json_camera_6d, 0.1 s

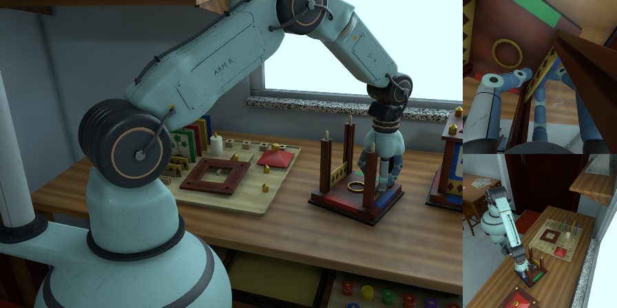R 369 73 1121, 7 89 45, 74 26 -62, 27, tips 0 -22 147, 18 10 147, -18 11 146. Base. Camera 660, -6 -89 -45
{"arm": {"position": [0.369, 0.073, 1.121], "rotation": [0.665, -0.379, 0.644, 0.744, 0.260, -0.615], "gripper": 0.027, "thumb": [0.000, -0.022, 0.147], "index": [0.018, 0.010, 0.147], "middle": [-0.018, 0.011, 0.146]}, "base": [0.000, 0.000, 0.000]}

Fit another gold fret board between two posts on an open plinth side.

{"arm": {"position": [0.368, 0.043, 1.106], "rotation": [0.665, -0.380, 0.644, 0.744, 0.260, -0.616], "gripper": 0.027, "thumb": [0.000, -0.022, 0.147], "index": [0.017, 0.011, 0.146], "middle": [-0.019, 0.012, 0.146]}, "base": [0.000, 0.000, 0.000]}
